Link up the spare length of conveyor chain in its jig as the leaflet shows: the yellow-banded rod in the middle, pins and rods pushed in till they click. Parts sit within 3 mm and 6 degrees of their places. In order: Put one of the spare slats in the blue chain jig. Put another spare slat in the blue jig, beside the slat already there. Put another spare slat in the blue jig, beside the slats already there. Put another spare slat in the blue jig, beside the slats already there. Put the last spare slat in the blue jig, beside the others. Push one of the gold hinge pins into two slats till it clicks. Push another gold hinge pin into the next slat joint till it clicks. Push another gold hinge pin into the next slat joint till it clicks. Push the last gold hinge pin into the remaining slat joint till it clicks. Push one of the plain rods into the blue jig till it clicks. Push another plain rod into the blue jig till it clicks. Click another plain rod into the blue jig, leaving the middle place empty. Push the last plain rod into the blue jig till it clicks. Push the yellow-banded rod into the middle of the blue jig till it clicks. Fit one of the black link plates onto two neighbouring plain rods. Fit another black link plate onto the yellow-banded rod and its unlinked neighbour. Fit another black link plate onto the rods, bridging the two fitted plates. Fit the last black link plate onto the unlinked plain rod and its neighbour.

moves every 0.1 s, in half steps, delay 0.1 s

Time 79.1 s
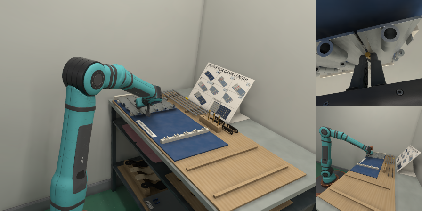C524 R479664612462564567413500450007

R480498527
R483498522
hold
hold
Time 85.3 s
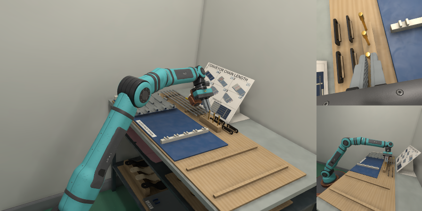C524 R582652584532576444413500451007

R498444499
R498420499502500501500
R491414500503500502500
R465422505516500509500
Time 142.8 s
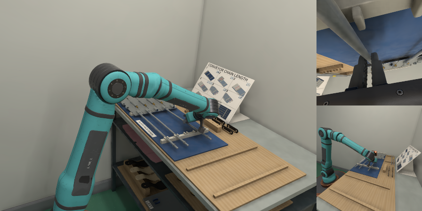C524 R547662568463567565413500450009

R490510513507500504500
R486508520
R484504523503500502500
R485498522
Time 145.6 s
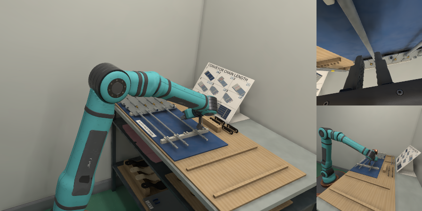C524 R546655575462564567413500451020

R523464649500500500497
R526486673
R527496682
R526498683503500499500
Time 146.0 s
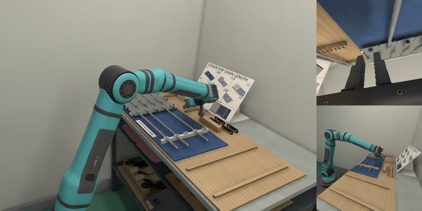C524 R550651600462565566413499450017

R526498683
R526496683
R528498684
R527498684
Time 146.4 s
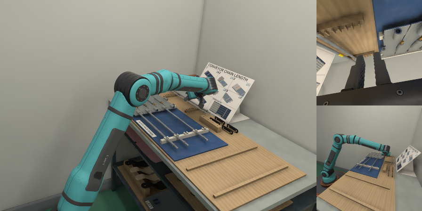C524 R555651629462565566413500450017

R525506676
R520534645
R515558606
R507556560
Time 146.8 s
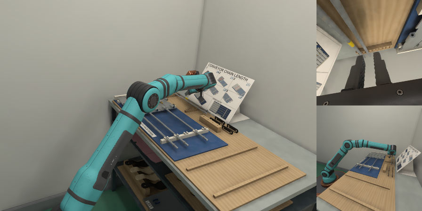C524 R559655654462565566413500450017

R503534527
R500508507
hold
hold
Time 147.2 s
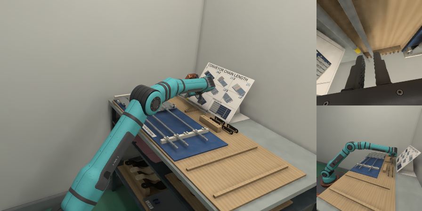C524 R559660658462564567413500450017

hold
hold
R498512496
R498528496
R498540496
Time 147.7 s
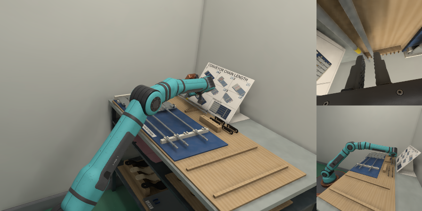C524 R559661658462564567413500450017

R498540499
R498526499
R498512499
hold
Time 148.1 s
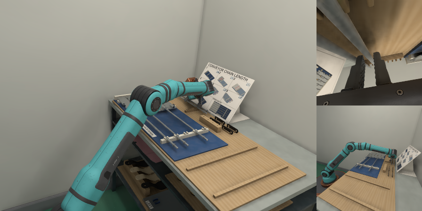C524 R559667658462564567413500450017

R499496497500500500483
hold
R499496497
hold
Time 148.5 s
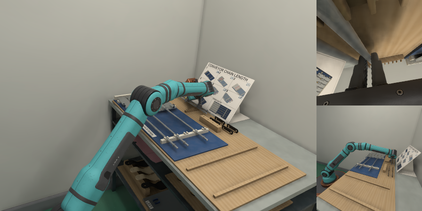C524 R559667658462564567413500450009

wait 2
R498472496
R498450492
R499424474
R500418447
R505436411499500497500
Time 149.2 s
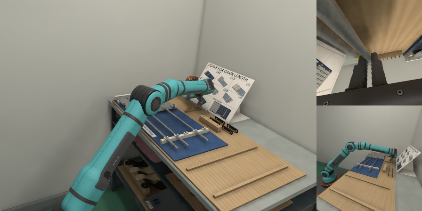C524 R559660656462564567413500450009

R507456379
R507476359
R507486350
R508490348497500501500
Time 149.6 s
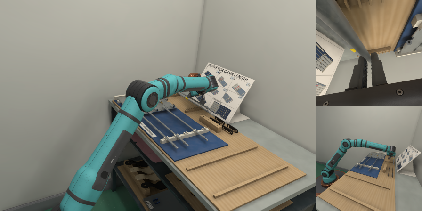C524 R560654638463564567413501451009

R507490347
R505490349496498500500
R506490347
R508490348
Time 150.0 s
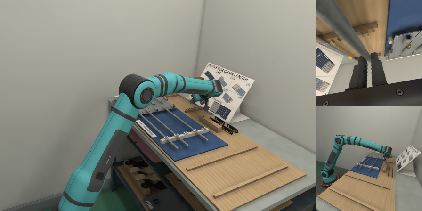C524 R562653614463565566413500450009

R509490348498500499500
R507490347497500498500
R507492347
R507498352
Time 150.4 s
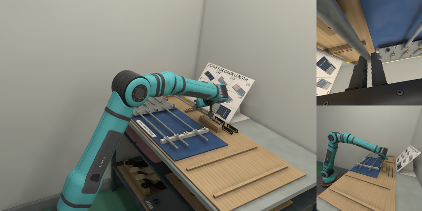C524 R563652590463566566413501450009

R508508362
R505532395
R501554434
R492556482
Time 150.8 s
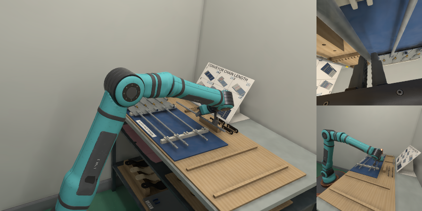C524 R564654570463566565413501450009

R487544511
R485520519498500499500
hold
hold
